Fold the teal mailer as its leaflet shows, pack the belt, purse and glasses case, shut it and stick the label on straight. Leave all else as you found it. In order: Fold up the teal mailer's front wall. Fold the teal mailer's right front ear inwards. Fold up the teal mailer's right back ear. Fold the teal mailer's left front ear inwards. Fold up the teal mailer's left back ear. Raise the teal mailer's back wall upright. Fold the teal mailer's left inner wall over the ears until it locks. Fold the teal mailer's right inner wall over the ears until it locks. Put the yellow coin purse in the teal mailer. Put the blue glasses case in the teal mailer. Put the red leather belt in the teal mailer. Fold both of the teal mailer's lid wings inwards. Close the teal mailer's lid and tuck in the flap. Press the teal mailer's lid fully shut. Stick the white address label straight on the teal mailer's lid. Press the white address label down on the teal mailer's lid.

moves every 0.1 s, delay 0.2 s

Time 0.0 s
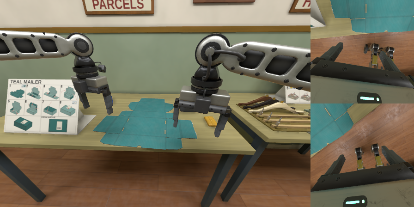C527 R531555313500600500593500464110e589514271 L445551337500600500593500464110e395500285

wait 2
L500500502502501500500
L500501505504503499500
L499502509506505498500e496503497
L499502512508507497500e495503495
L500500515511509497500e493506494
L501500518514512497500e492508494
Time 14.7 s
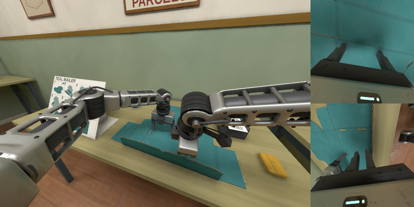C527 R527579314506595531479531407019e587511271 L511601360501600501592500461091e448537324

R521504453486488504490
R520507456488487504500
R519513462489487504500
R516525477495485503500
R513535493501483502500
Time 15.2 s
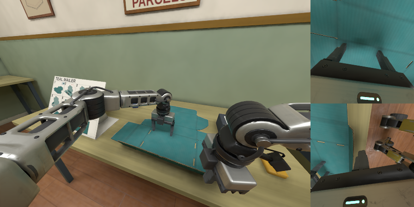C527 R539583287492599507502507400000e609517255 L511601360501600501592500460091e448537324

R512530510503482501500
R514518524504482501500e506511495
R516506535504483502500e504506496
R516498541504482502500e500502500
R510495545505482501500e495503508
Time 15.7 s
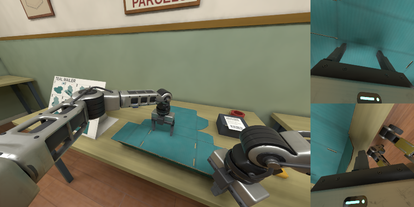C527 R546594291488599508532512406000e614525252 L511601360501600501592500460091e448537324

R501496546505482501500e489503516
R488495541505482501500e483502522
R476493534505482501500
R466493521505482502500
R461494508505483502500
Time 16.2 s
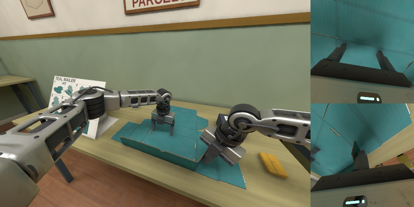C527 R546591314482598512561521423000e610526258 L511601360501600501592500460091e448537324

R462500498505483502500
R466508492505482502500
R471513489504482502500
R478512488503484501500
R498492491501490499500
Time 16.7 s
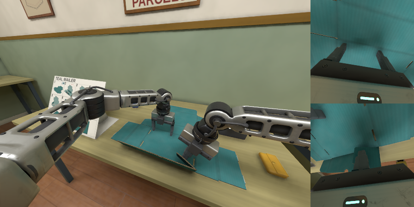C527 R527591314474596513582529451000e601528267 L511601360501600501592500460091e448537324

R518472493499497497513
R528464492498500495500
R531468489497500495525e515478481
R536479494497500495500e516485480
R541491502497500495518e515494482
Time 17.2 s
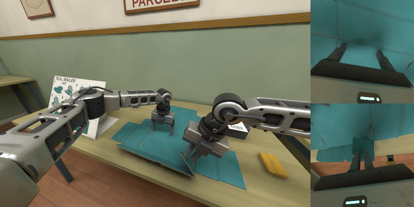C527 R533579307478597510589524461033e605522262 L511601360501600501592500460091e448537324

R544500510497500495500
R546504515497500495519
R547506517497500495500
R546507517498500495509
R542514514498500496500
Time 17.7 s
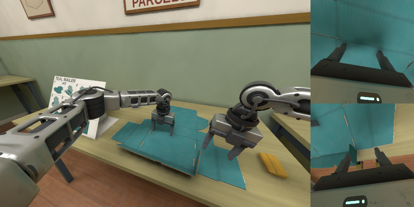C527 R555577311486599506591515460071e611521255 L511601360501600501592500460091e448537324

R535524510498500497500
R526534505
R518539502e505514496
R509536502
R502529502
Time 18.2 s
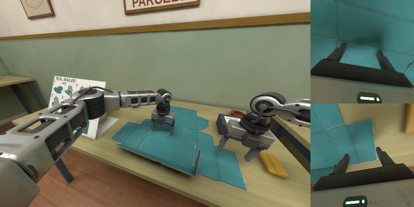C527 R575591315491600503591509460080e615528251 L511601360501600501592500460091e448537324

R499517502
R500506502
hold
hold
hold
hold
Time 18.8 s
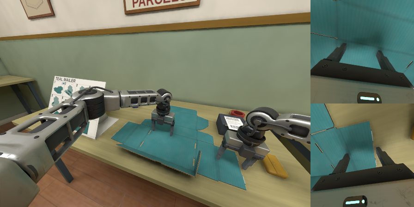C527 R576599316492600503591509460080e615532252 L511601360501600501592500460091e448537324

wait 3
R501502503500499500500
R500506504
R497509504
R494506504
R491503505
R492501505
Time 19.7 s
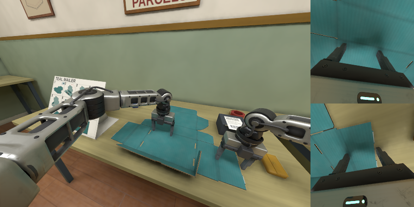C527 R575601317492600503592509461080e614533253 L511601360501600501592500460091e448537324

R494498504
R494492504
R494487505
R492484506
R490482506
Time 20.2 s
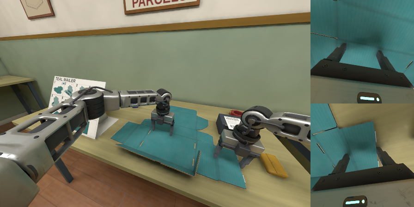C527 R574597317493600503592508461082e613531254 L510601360500600501592500460091e448537324

R487482507
R484483508
R482486509
R483488509
R495491504
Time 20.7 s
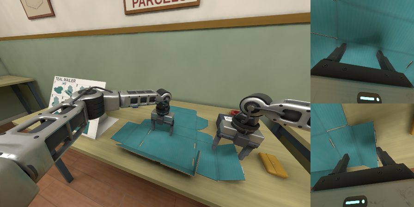C527 R569587319494600503592507460082e610527257 L510601360501600501592500460091e448537325

R506494503501500502500
R500496521500503501500
R488499542500506501500e472497529
R488508552499507501500
R497517552499507500500
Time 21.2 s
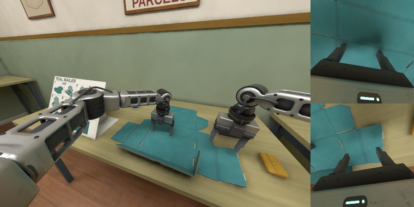C527 R567583326492600503590508458080e608526259 L510601360501600501592500460091e448537325

R506529547500507500500
R512535539500507500500
R509531523500505500500
R502522509
R500515503
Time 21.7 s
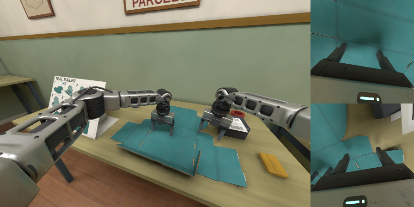C527 R568595349492600502584508446080e587533276 L510601360501600501592500460091e448537324

R498511503
R495507504
R494504504
R494502504
R496499503
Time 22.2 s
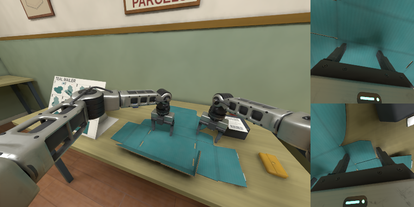C527 R567600350492600503583508445080e583538278 L510601360501600501592500460091e448537324

R497492503
R495486503
R493483504
R490481505
R487481507
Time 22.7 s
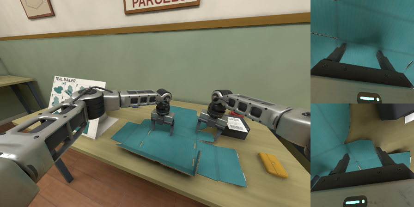C527 R565595351493600503583508445081e582535279 L510601360501600501592500460091e448537324

R486483507
R497491503
R509503498
R516516495
R514526496
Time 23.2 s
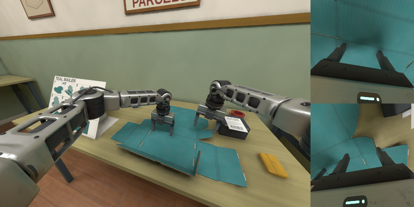C527 R564588352492600503584508446080e581532279 L510601360501600501592500460091e448537324

R507528499
R500523502
R496514503
R495505503
R496496504
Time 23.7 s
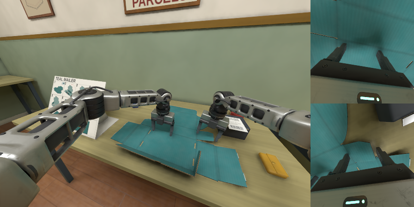C527 R567599350492600503583509446080e584537278 L510601360501600501592500460091e448537324

R496489504500500500490
R496484503
R495482503500500501476
R492483503501500504500
R489485504503500508486
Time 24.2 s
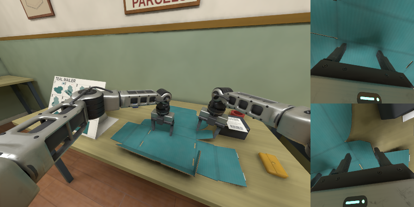C527 R565592351492600504583509445056e582534279 L510601360501600501592500461091e448537325

R488487505504500510500
R485491507504500510494
R484495507503500509500
R483499508503500510500
R480502510505500512500
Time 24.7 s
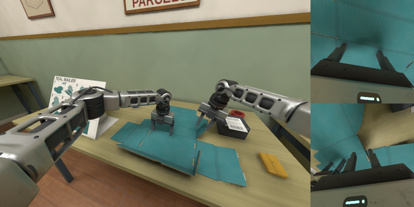C527 R558585353476597510581526447036e585532277 L510601360501600501592500460091e448537324

R478504512506500513492
R477510511505500513500
R479516511504500511482
R485522508502500506500
R490527507501501502481
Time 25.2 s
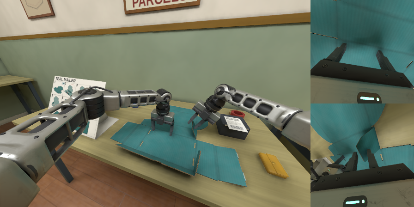C527 R546587358455588518573548451020e585539278 L510601360501600501592500460091e448537324

R496531504
R502528501500501499500
R504509497501499494500
R505493492501497488506
R504487489501496486500
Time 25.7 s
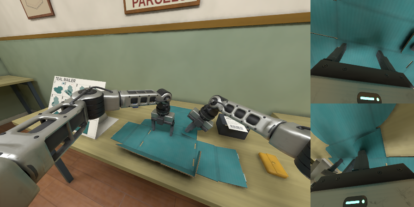C527 R543597358455587519573548451000e583544278 L510601360501600501591500460091e448537324

R502489488500496486509e507477498
R499492486500496486500e504477498
R497494485500496486509
R496496484501496486500
R495496485501496487500
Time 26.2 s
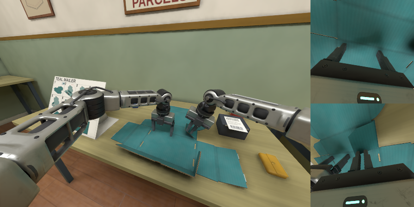C527 R543590350481596519587526459020e587532276 L511601360501600501591500460091e448537324

R498498491500498492500
hold
R500502502499500500500
hold
hold
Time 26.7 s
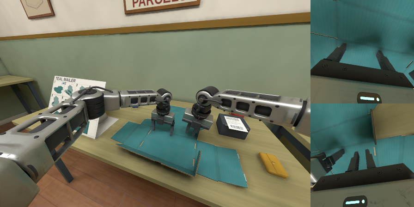C527 R542589345492598520591515462020e587527276 L511601360501600501591500460091e448537324

hold
hold
hold
R498503501502500496516 L497509498
R495503501504501492533 L495497496499500500472
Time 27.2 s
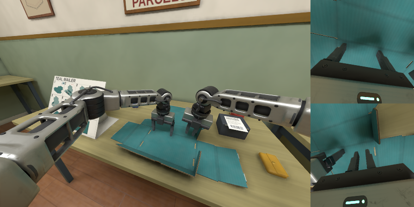C527 R542589345492598520591515462020e587527276 L511601360501600501591500460091e448537324

R492503501505501491500 L482484488e475487498
R488505502506501491534 L469471479499500499460
R481512508506501491500 L464469474499500498474
R475518513505502492508 L463470473499500498462
R481521510503501495500 L463470473498499498500
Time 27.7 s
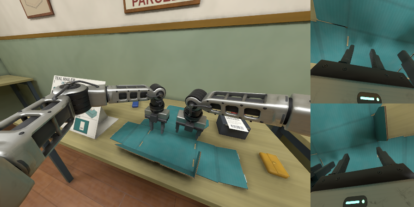C527 R536592347508595529592504461087e579525278 L499591351502600500591498460036e432531322

R491520505501500498500 L463471473498499498491
R497516502 L463479471
R499512500 L461489468499500499500
R500514500500500500500 L460497465499500499500
R500520500 L460504464498500499500
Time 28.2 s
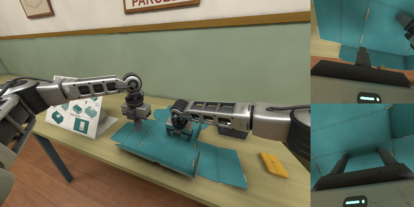C527 R531600350514594531592500461090e571529282 L478578336505600499592495460000e408528311

R500521499 L462509467498500498500
L465515472498500498500
L475528486498500498500
L487538501497500497500
L500531519497500497500e502503502
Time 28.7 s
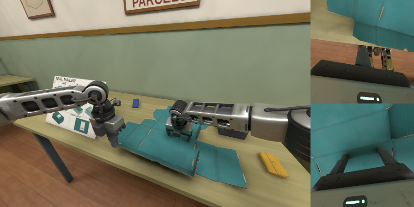C527 R531600351514593533592500460090e571530283 L460585320510600497591490461000e389534293

L510516534498500497500e513497517
L519504543498500496500
L525498545498500496500
L535500539498500497500
L544503525497500497500
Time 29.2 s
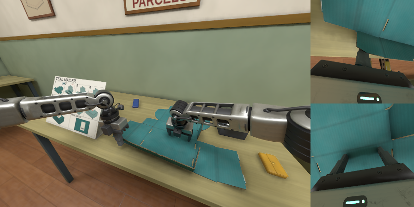C527 R532600352516593533591500458090e571530283 L465591337517598494590482461000e396534302

L549500502498500496500
L544495484498500496500
L534497473498500496500e511496507
L526504468498500496500
L517511466498500496500
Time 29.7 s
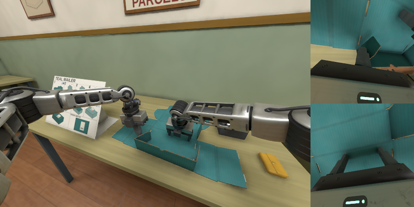C527 R532600351515593534592500460090e571530282 L486589338523597490589475462000e408534312

L508512470498500496500
L495493490499500499500
L482472509501500503513
L474464515501500505500
L470468515501500505520
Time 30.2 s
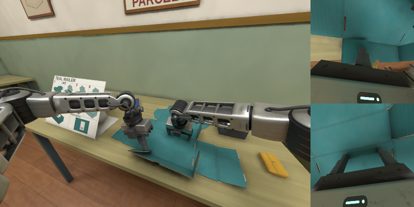C527 R531599351515593533592500460090e571530282 L488586326526596490588472462013e405532310

L470480523502500505500
L473491532502500505518
L476499540501500505500e504496503
L478504545501501506519e509495507
L479507546502500506500
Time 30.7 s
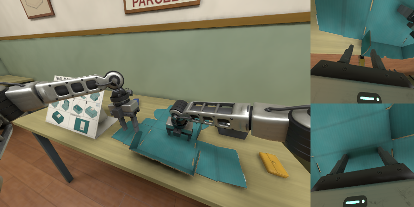C527 R531600351515593533592500460090e571530282 L472576340517598493590482461051e402529307

L480508545503500505509
L481515540502500504500
L483524533501500503500
L486535524501500502500
L489541515
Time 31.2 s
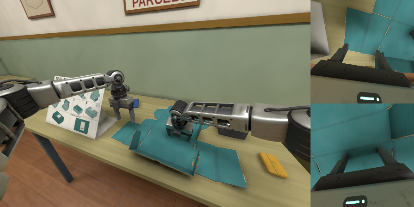C527 R531600351515593533592500460090e571530282 L461582362509600496591490461080e408530311

L494538508
L498530504
L500517502
hold
hold
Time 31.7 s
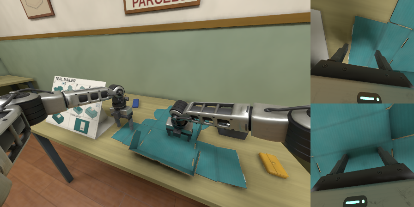C527 R531600351515593533592500460090e571530282 L458599366508600497592491461080e409536312

hold
hold
L501502502
L501503503
hold
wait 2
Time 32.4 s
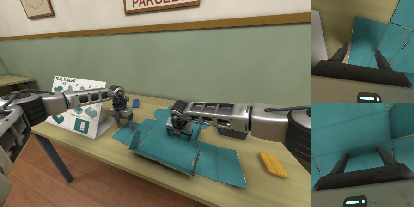C527 R531600351515593533592500460090e571530282 L458599366508600497592491461080e409536312

R498523497 L501502504499501500500
R498524497 L501503507
R498525497 L502506505500501500500
L503509502
L506508499
L509504498
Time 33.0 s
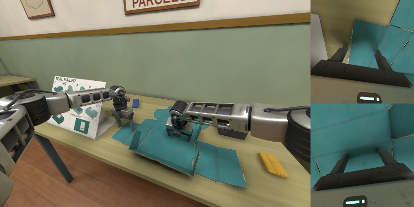C527 R531600351515593534592500460090e571530283 L459600368508600497591491459080e411537314

L508501498
L506498499
L506493499
L507488499
L510485498e501491500
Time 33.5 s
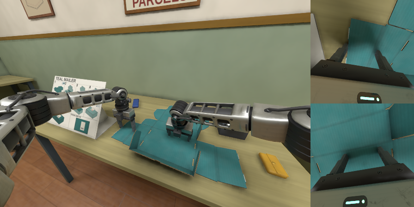C527 R531600351515593533592500460090e571530282 L461599367507600498591493459082e411536314

L512483497
L514484496
L517485495
L519487494
L518489495
